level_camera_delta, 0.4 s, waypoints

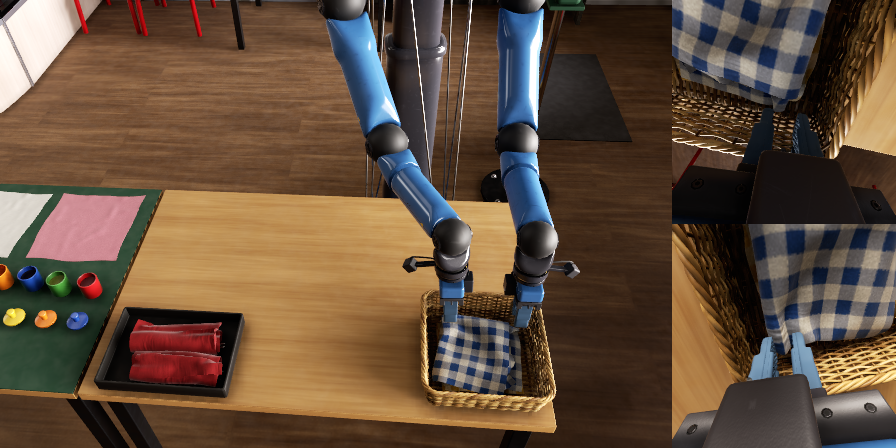R 219 1085 772, 7 99 -11, -10 -10 -99, 19. L 371 1084 756, 1 99 -12, 10 12 99, 24. Base. Camera 1156, -2 72 70, 100 3 0

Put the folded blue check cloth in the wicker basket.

R500471504498500499519 L500471506499500500508 B500500500
